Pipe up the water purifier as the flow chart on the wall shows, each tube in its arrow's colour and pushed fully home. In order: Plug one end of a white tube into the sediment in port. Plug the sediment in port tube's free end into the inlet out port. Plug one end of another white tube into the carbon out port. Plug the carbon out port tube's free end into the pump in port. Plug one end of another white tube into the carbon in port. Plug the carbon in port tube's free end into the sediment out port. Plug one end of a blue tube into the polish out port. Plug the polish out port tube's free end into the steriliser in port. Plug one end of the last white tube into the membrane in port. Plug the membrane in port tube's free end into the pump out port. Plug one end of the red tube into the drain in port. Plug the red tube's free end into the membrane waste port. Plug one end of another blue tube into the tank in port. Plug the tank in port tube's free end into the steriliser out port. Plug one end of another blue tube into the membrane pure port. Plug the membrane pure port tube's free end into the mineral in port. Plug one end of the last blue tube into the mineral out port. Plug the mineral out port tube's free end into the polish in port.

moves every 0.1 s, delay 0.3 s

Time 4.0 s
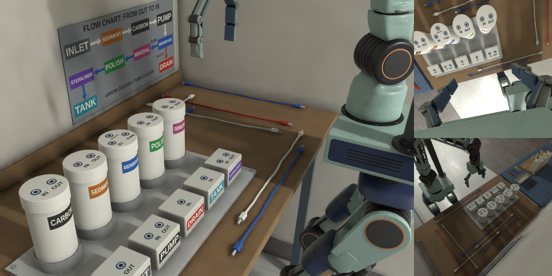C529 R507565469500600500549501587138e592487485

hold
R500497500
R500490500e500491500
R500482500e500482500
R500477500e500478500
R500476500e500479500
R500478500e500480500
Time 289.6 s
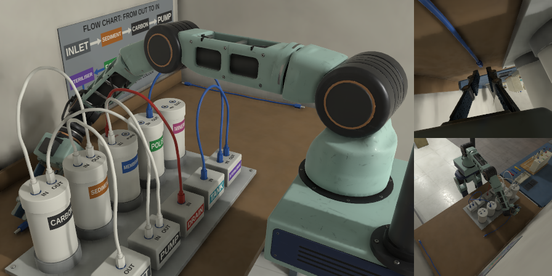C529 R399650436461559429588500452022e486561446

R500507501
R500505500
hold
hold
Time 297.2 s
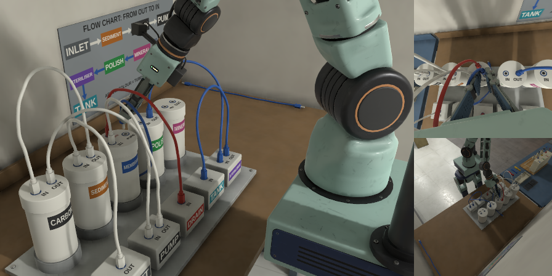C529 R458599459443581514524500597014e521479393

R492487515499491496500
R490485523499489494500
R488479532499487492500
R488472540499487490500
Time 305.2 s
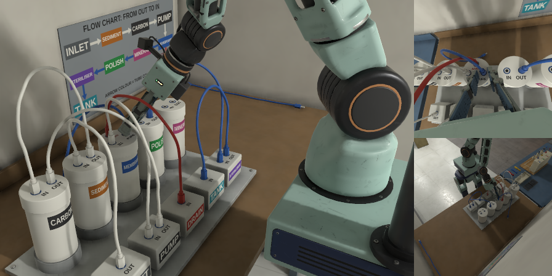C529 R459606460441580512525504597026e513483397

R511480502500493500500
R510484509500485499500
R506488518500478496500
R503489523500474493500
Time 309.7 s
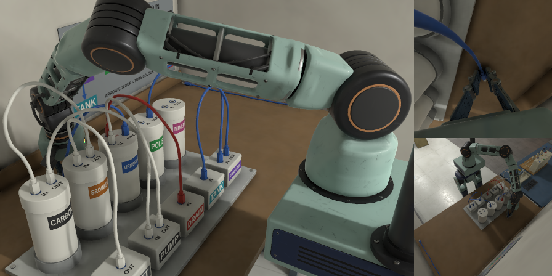C529 R417655466495597522402499482018e471541397

hold
hold
R502492501498500499500
R503482502496500499500
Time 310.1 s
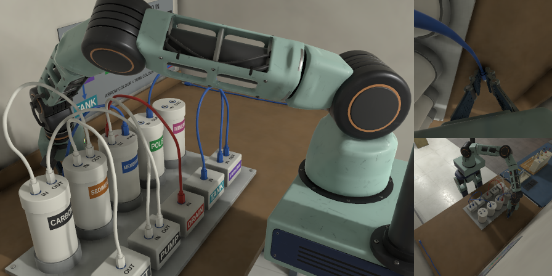C529 R417655466495597523402499482014e471541397

R506472507492503499500
R511468513488507498500
R516462519483511498500e512483545
R519458523481514499500
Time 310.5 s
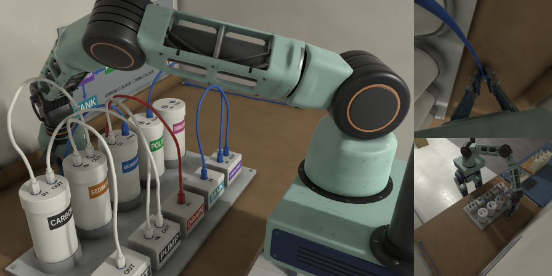C529 R417653466496598521402500482014e472538398

R522456527480516500500
R523457529478517501500
R525458531477519503500
R527461531477521504500
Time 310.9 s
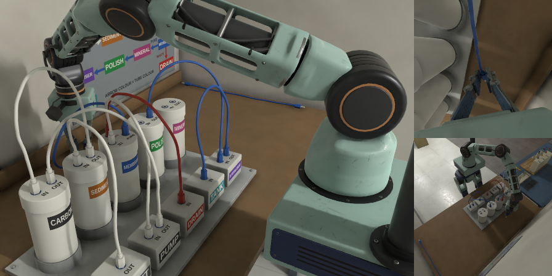C529 R424635474499600498400499497014e477531414

R529465530477522506500
R531470528477522508500
R534473525478524510500
R538475522480525512500
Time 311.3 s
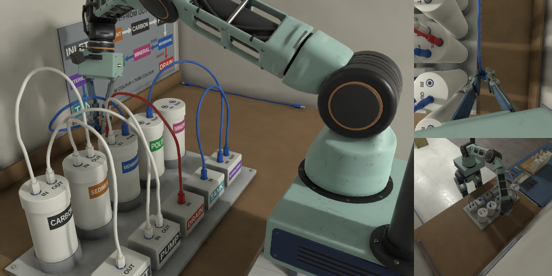C529 R435617487491594468403499525014e488530438

R542478516482524513500
R544481511484522513500
R542483506487520512500
R539485502490517511500
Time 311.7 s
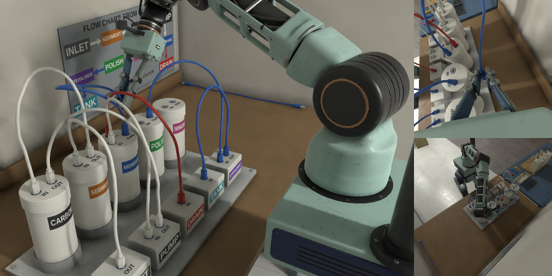C529 R447607497468580449415499553014e503527455

R534488499493514509500
R527492498494511507500
R516502499496506504500
R506512499
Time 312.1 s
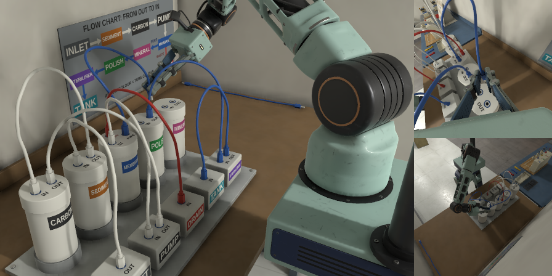C529 R468598501434556451440499580014e518516459

R500512500500500500500
R500506500
hold
hold
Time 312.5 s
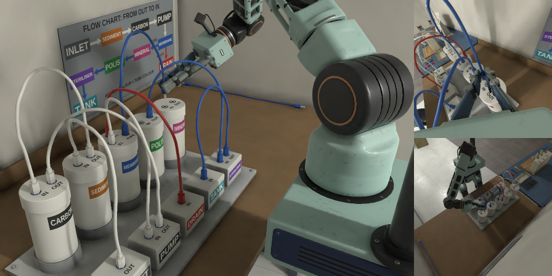C529 R476598501425548455448499586014e523514461

hold
hold
hold
hold
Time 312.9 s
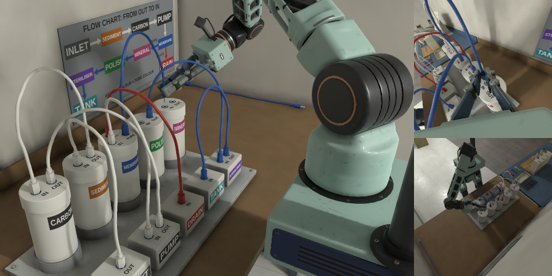C529 R476600501425549456449499586014e522515461

hold
hold
R499501500
R499503500
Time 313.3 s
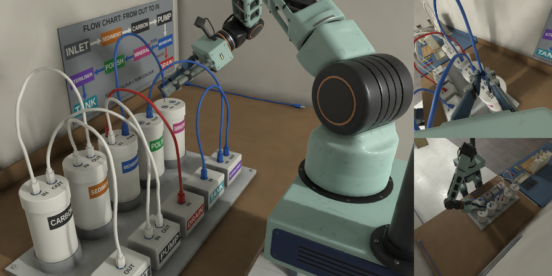C529 R476600501425549456449499586014e522515461

R499504500
R500504501
R500504501
R500504500
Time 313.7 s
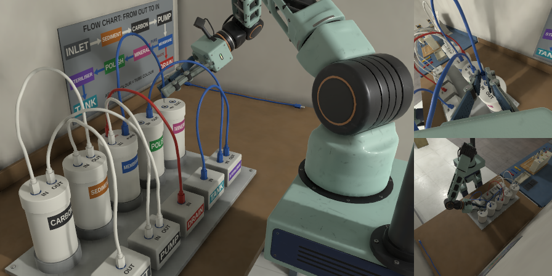C529 R476600501425549456449499586014e522515461

R500505500
R500505500
R500505500
R500505500
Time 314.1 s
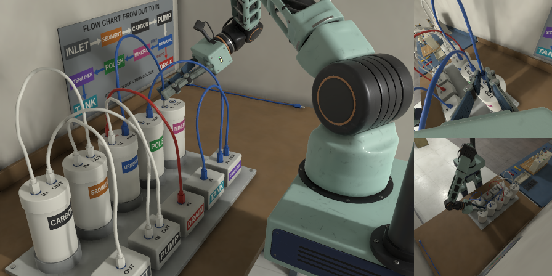C529 R476602501425549455449499586014e522516462

R500506500
R500507500
R499508500
R499509500
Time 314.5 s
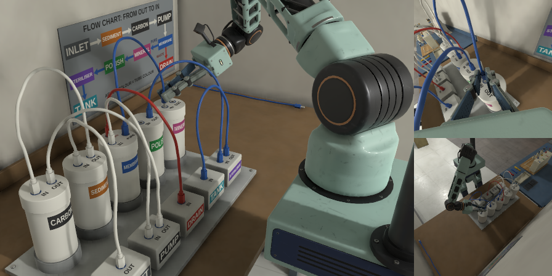C529 R476604501425549456449499586014e522518463

R499509500
R500510500
R500512500500500498500
R500514500500500497500
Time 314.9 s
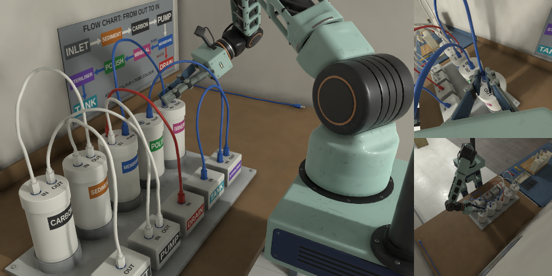C529 R476605501424548455449499586014e522519463

R500516499
R500518499500501496500
R500520499
R500520499500500495500
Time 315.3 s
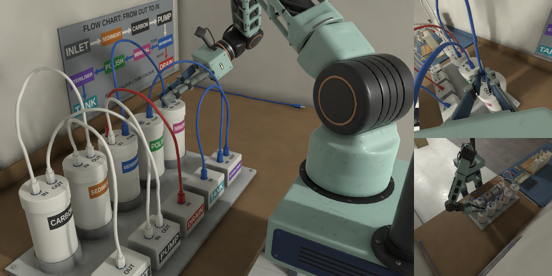C529 R476606501424547455448498586014e522520464

R500520499
R501523499
R498502502500500500500
hold
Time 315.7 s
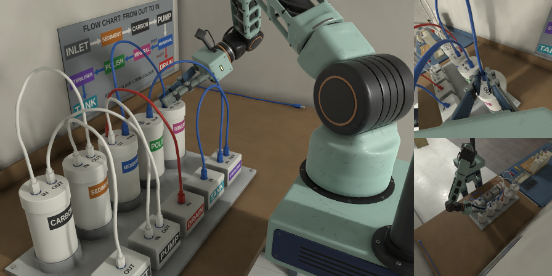C529 R476607501424547455449499586014e522521464

hold
hold
hold
hold
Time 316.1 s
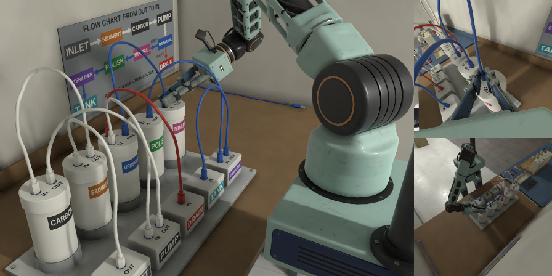C529 R476607501424547454448500586014e522521465

R499499500
R500497500
R500497499
hold
R500497500500500500500
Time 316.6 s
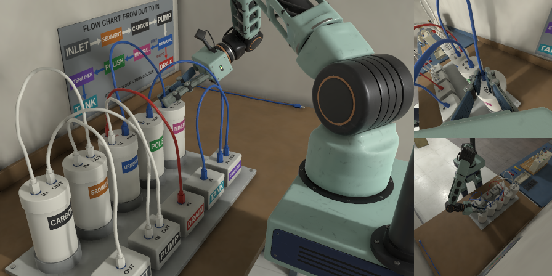C529 R476607501424547455448499586014e522521464

hold
R500499499
hold
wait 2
R500500500500500500500
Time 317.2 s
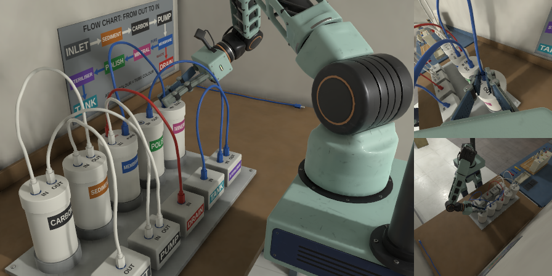C529 R476607501424548455449499586014e522520464

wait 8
R500500500500500500512
hold
hold
hold
R504497502
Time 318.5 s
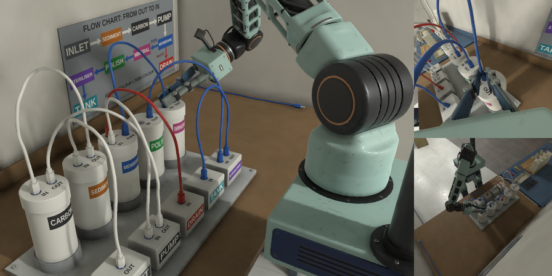C529 R476607501424548455449499586021e522520464

R511490506
R519484511
R527481515502501500500
R531483517509504499500
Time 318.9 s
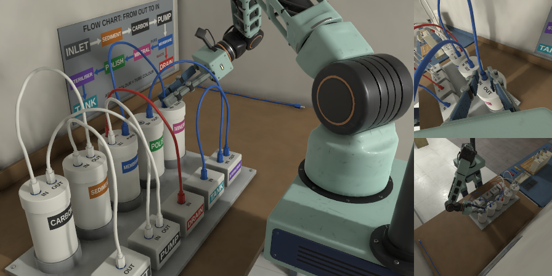C529 R477606501424548455449499586026e522520464

R533488516519508497500
R534494515526513495500
R533498513527518495500
R532501512526521494500
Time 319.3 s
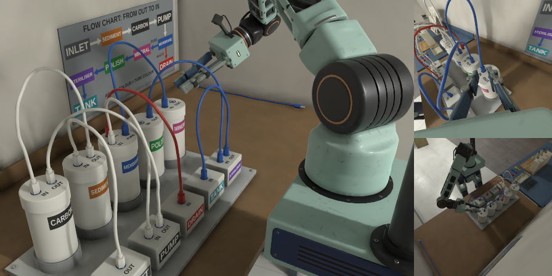C529 R489599508423553464452491588026e528515464

R531503512525523493500
R530504511524525492500
R529506511522526491500e499477466
R529508511519526489500
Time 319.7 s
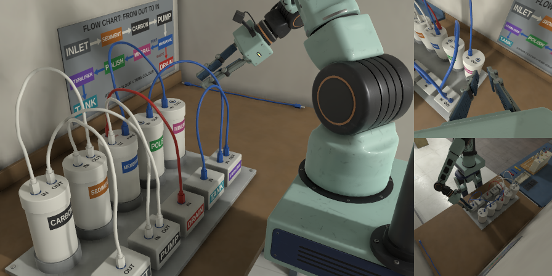C529 R503598514424564509476459588026e531497450

R528510511515526487500
R529511513512527484500
R530513513506526480500
R528514513499524476500
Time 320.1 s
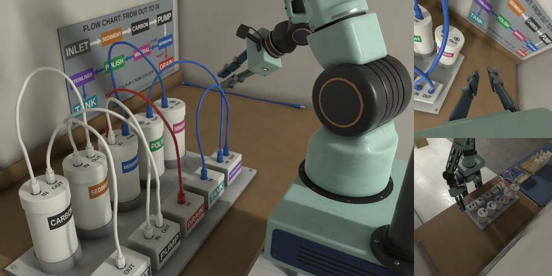C529 R515600518442563551498437577026e531486436

R524514513491520474500
R518515510484515474500
R515514510479511475500
R512513509477509476500
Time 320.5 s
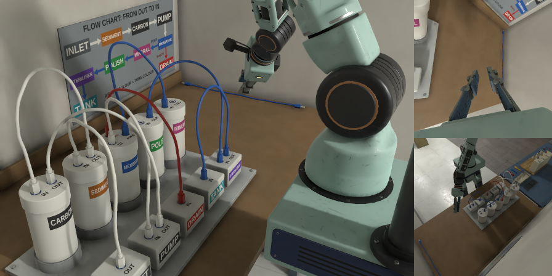C529 R528606523485569571507429570026e519487426

R509512506476507477500e508520541
R505515502474505477500
R502515498476504480500
R501515497478503482500
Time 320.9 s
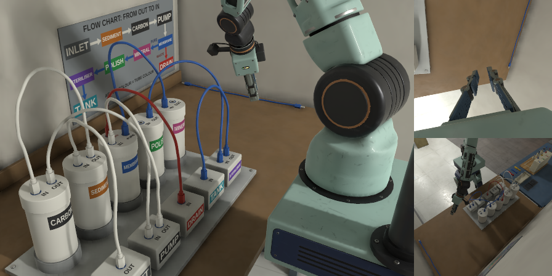C529 R535613527529585543497455589026e521489433

R500513496482503485500
R498511496486502488500
R499506497493501493500
hold
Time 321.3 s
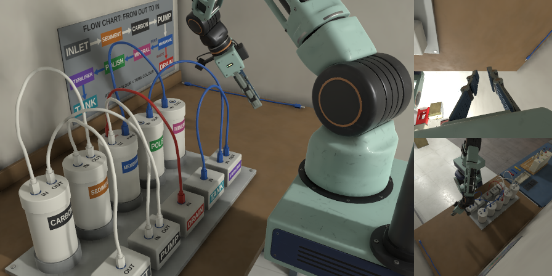C529 R535619526554583511494490599026e517505450

hold
hold
hold
B501497500
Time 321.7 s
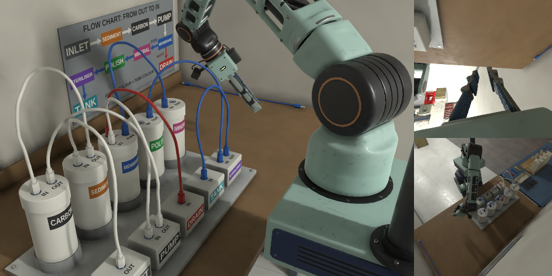C529 R535621525562579503495500600026e513515456

B502492500
B503488500
B504483500
B506479500
B507475500
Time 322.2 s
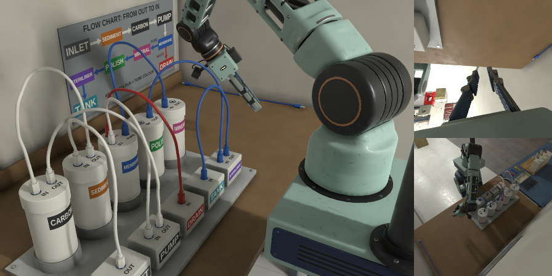C529 R535621526561579503495500600026e514515457

B507472500
B508469500
B509467500
B509465500
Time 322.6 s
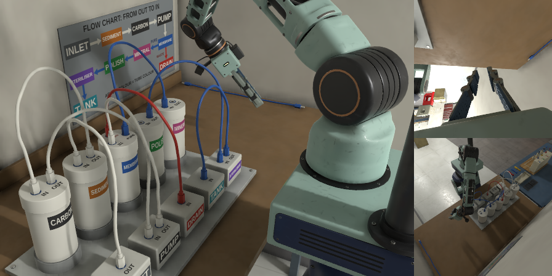C529 R537621534561579503495500600026e516515466

B510463500
B510463500
B510462501
B510463501
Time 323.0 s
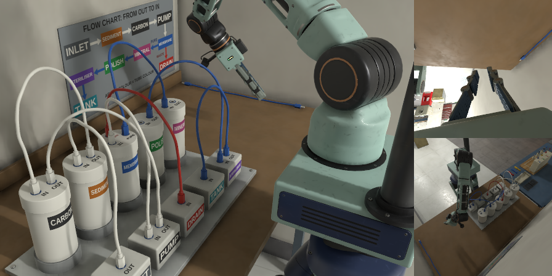C529 R541621547561579503495500600026e520515480

B510463500
B509466500
R500500499 B508468500
B507471500
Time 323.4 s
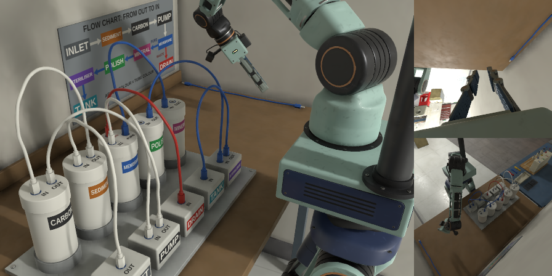C529 R545621564561579503495500600026e524515496

B507473500
B506477500
B505481500
B504485500
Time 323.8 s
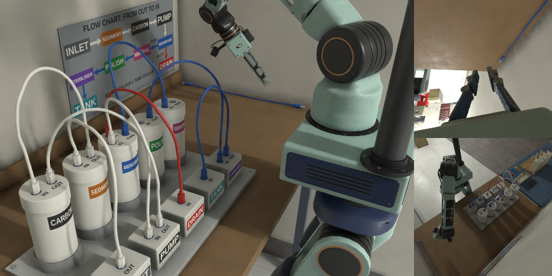C529 R549621580561579503495500600026e528515510

B503490500
B501495500
hold
hold
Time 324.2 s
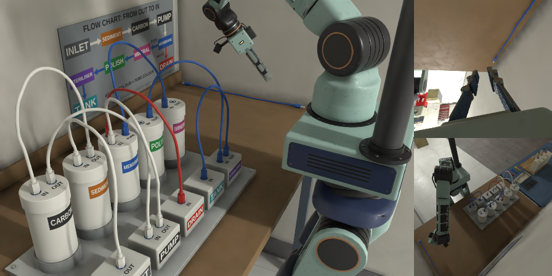C529 R552621589561579503495500600026e530515519

hold
hold
R504506508500500500504
R508513518
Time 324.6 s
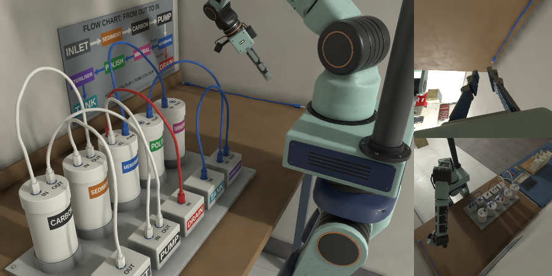C529 R552621590561579503495500600026e530515520

R513523529
R516529536
R518535538
R517537536
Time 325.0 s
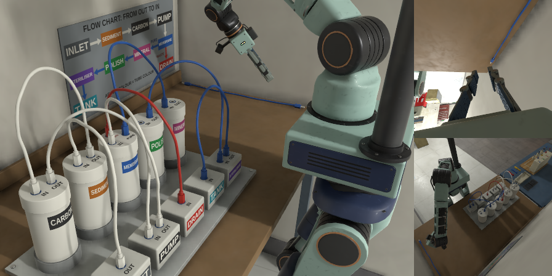C529 R554624593562579503495500600030e531519523

R514537530
R510534523
R506530515
R503525508
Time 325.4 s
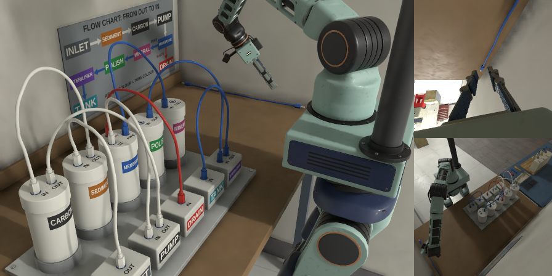C529 R561638609562579502496501600030e536538535

R501519503
R500513501
R500508501
R499506500
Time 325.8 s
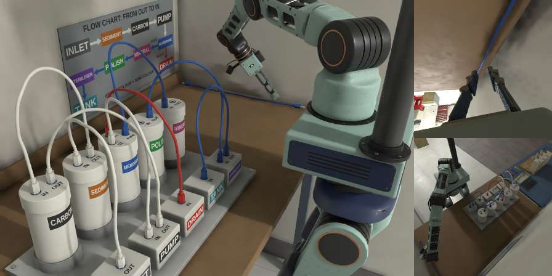C529 R564651616562579502496501600030e540554540

R498503496
R495502491
R491502484
R488502479
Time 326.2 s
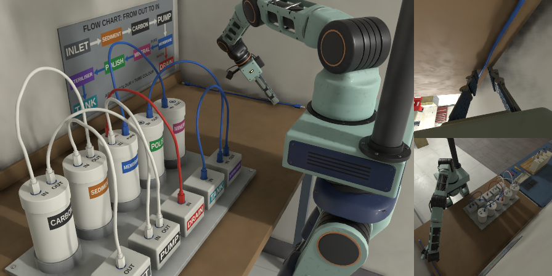C529 R564654616562579503495500600030e540558540

R486502474499501500500
R485502472499503500500
R485502472499505501500
R484501472499506501500
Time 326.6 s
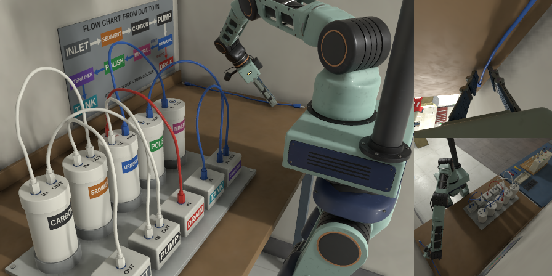C529 R562655612562579504495499600030e536552538

R485501474499507500500
R487500477499507500500
R494495484499507499500
R502489490499506497496
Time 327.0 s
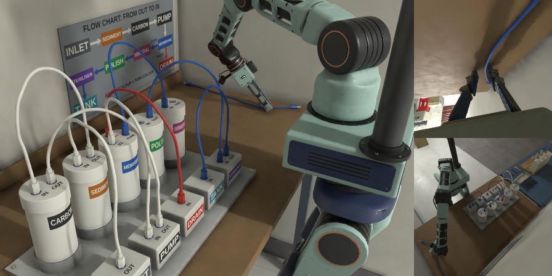C529 R556655601562579501500499600030e531546534

R515486496499506495500
R526487498498507494500
R534492499498508493500
R534497499499508493500
